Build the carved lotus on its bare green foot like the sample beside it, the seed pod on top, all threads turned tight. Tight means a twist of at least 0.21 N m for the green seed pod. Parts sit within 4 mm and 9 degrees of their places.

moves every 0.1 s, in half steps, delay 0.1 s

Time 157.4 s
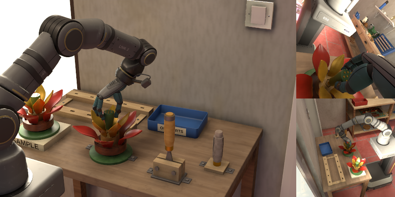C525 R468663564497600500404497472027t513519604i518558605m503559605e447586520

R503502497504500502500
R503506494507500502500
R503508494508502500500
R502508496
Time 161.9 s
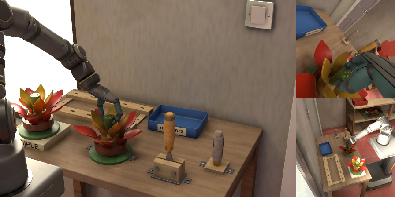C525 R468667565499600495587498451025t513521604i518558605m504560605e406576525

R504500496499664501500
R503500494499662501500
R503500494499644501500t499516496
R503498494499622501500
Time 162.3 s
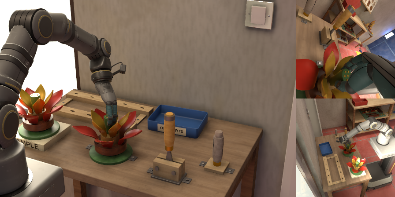C525 R468667564496600497519498402025t514521604i518558605m504559605e430585529

R503498497500584503500
Rt498518495m500493498
R503500500501522501500
hold
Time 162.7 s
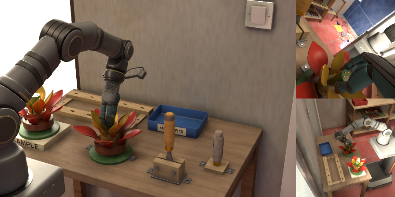C525 R468667564494600499467497406025t513520604i518557605m504559605e446591525

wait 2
R500498500
hold
Rt501518496i499489497
hold
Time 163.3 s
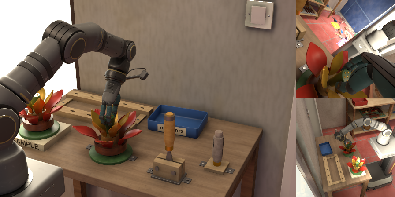C525 R468667564494600499463497407026t512519605i518556605m504559605e447592524

Rt501517496i499490497
R500500500500498500500t501509498i500496499m500497499
R500502503500496500500t500500499i500501500m500501500
R497502503502476496500t500499500e500496497
R496502504503444489500t499499500i500502500m500502500e499482487
R496502504506408486500t499499500i500502500m500503500
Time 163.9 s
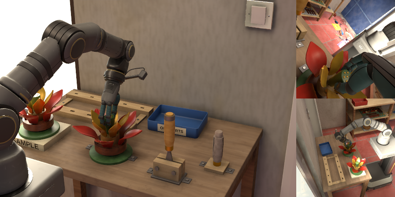C525 R468667564494600499468497405029t513517605i518558605m504559605e447591524

R498500504508376490500t499498500i500503500m500504500
R500500503506356495500t500495500i500508500m500506500
R500498503503346497500
R500498503501344499500t501497500
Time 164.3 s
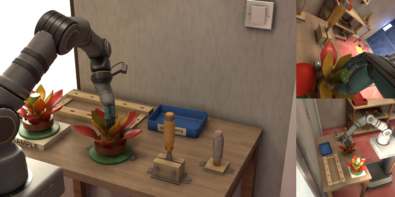C525 R468667564499600501530501405038t512513605i518563605m504564605e444585521

R501498501500342500500
R500500500499342499500t501500500
R499500499499342499500
R497500497499344499500
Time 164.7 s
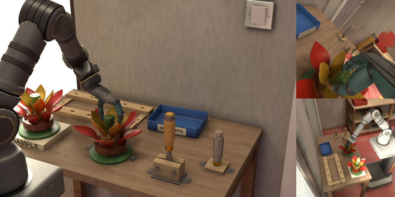C525 R468667565500600501591500459042t513512605i518567605m504566605e438573512

R496500498500344500500
R496500498500344500500
R496500498500344500500
R496500498500354500500
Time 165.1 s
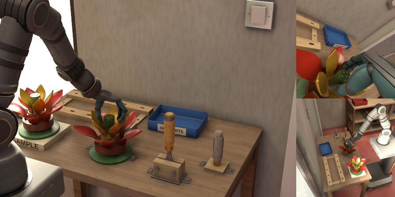C525 R468667565500600500592499540042t513512605i518567605m504566605e432564500

R496502496499366501500
R496502496499370501500
R499500496500366503500
R501498499501356501500
